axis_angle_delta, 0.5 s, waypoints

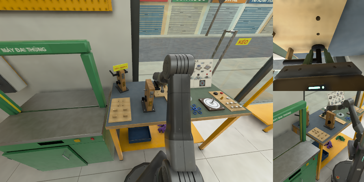R 579 501 34, 33 52 -79, -84 54 0, 36. Base. Head 47 38. Camera -110 66 589, 54 58 -61, 73 -68 0

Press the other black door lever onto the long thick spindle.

position: 0.0 0.0 0.0; rotation: 0.67 -0.66 -0.33 0.1; gripper: 0.0
head: -0.5 0.0
